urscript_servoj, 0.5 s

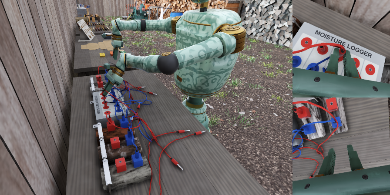R joints 83 61 -75 105 114 -109 78, 489 -332 210, 17 -2 -98, -1 -100 1, 28. L joints 81 3 -94 71 65 -93 116, 614 7 124, 63 14 -76, 20 -98 -1, 12. Torso joints 384. Base. Camera 671 848 578, -29 -81 -51, -94 33 0
servoj([1.4517, 1.0714, -1.3011, 1.8381, 1.9820, -1.9027, 1.3616]) # right
rq_move(189) # right
servoj([1.4102, 0.0596, -1.6463, 1.2379, 1.1283, -1.6161, 2.0296]) # left
rq_move(226) # left
set_torso([0.384])
set_base([0.000, 0.000, 0.0000])

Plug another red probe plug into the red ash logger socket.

servoj([1.4523, 1.0712, -1.3013, 1.8390, 1.9823, -1.9034, 1.3629]) # right
servoj([1.3887, 0.1166, -1.6556, 1.3209, 1.1062, -1.6312, 2.0673]) # left
rq_move(255) # left
set_base([0.000, 0.000, 0.0001])
